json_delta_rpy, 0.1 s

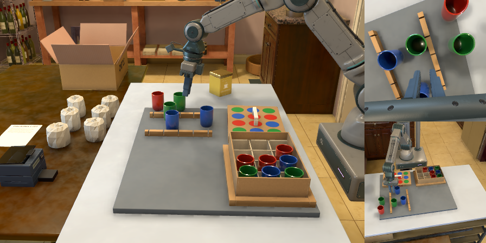R 645 -178 133, 15 1 -99, -23 -97 -4, 17. Base. Camera 613 1116 632, 3 -90 -43, -100 -4 0

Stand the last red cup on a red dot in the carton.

{"arm": {"position": {"x": 16.3, "y": -18.3, "z": 0.2}, "rotation": {"roll": -0.5, "pitch": -0.3, "yaw": -2.9}}}
